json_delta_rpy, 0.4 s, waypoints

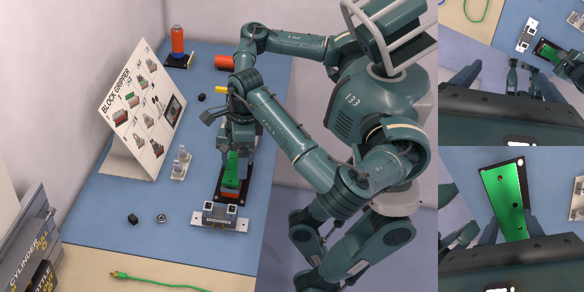R 415 -6 82, 0 0 -100, 98 -21 0, 49. L 418 232 341, 0 0 -100, 0 -100 0, 110. Base. Camera 498 1096 1161, -2 -74 -67, -100 2 2

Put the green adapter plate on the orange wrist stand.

{"right": {"position": {"x": 0.0, "y": 0.0, "z": -10.7}, "grip": 0.36}, "left": {"position": {"x": -0.1, "y": -0.1, "z": 0.1}}, "base": {"forward": -0.2, "left": 0.1, "turn_left": 0.0}}
